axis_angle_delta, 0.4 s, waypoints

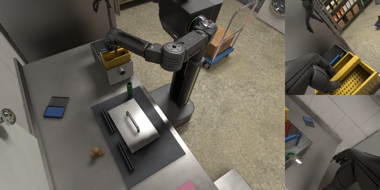R 402 -375 290, 0 0 -100, 100 0 0, 81, tips 13 -10 103, 18 89 104, 3 90 105, -11 90 102, -24 88 86. L 480 -35 233, -1 -2 -100, 9 100 -2, 9, tips 12 -25 105, 18 -47 106, 4 -47 105, -10 -45 103, -23 -41 92. Base. Camera 727 730 934, -28 -49 -82, -87 49 0

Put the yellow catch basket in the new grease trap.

right position: 0.0 0.0 0.0; rotation: -0.65 -0.76 0.01 0.1
left position: 0.0 0.0 -5.9; gripper: 0.0; thumb: -0.3 -1.6 -0.5; index: -0.1 1.0 -0.4; middle: 0.0 0.2 -0.1; ring: 0.1 0.4 -0.2; little: 0.0 0.0 0.0
base: 0.0 0.0 0.0
